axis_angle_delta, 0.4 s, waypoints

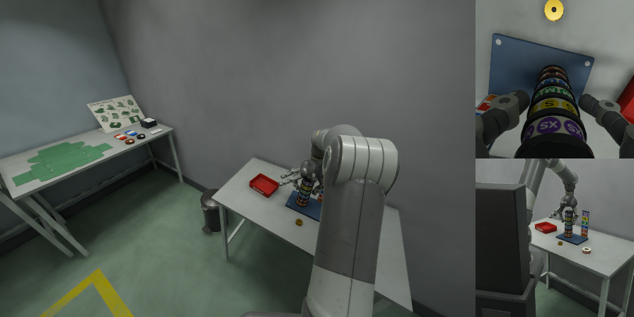R 640 -158 938, 0 2 -100, 35 94 2, 57, tips 0 -41 176, 30 125 157, 0 38 178, -30 124 157. Base. Camera 28 160 1544, 82 4 -58, 4 -100 0

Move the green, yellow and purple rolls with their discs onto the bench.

position: 1.3 -0.5 -0.3; rotation: -0.30 -0.95 0.10 0.3; gripper: 3.5; thumb: 0.0 0.3 -0.1; index: 0.0 -0.1 0.0; middle: 0.0 -0.6 0.0; ring: 0.0 -0.1 0.1
base: 0.0 0.0 0.0
